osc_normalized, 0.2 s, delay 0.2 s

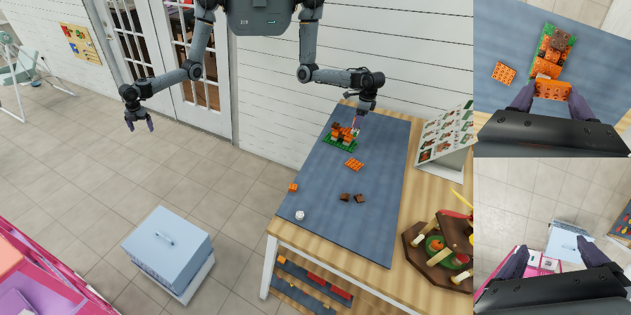R 415 -602 947, 0 0 -100, 0 100 0, 94. L 402 489 1008, 0 0 -100, -92 38 0, 63. Base. Camera 1385 -20 1698, -71 -6 -70, -6 100 -2

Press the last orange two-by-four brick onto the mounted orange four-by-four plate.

[0.000, 0.000, 0.000, 0.000, 0.000, 0.000, -1.00, 0.006, -0.053, -0.014, 0.005, 0.000, -0.099, -0.12, 0.000, 0.000, 0.000]
